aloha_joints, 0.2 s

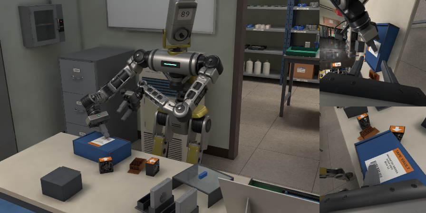R joints 32 36 -30 89 -99 73 -53, 498 -148 88, 18 68 -71, 97 -25 0, 0. L joints 45 -10 -85 103 -16 -107 -13, 383 -138 166, 86 -7 -50, -50 4 -87, 50. Torso joints 458. Base. Camera 1736 913 791, -81 -49 -32, -51 86 -1
[0.779, -0.182, -1.492, 1.794, -0.288, -1.869, -0.226, 0.45, 0.554, 0.636, -0.516, 1.560, -1.729, 1.280, -0.932, 0.00, 0.458, 0.000, 0.000, 0.000]

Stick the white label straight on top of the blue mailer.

[0.779, -0.182, -1.492, 1.793, -0.288, -1.869, -0.226, 0.45, 0.555, 0.639, -0.516, 1.564, -1.726, 1.283, -0.931, 0.00, 0.458, 0.000, 0.000, 0.000]
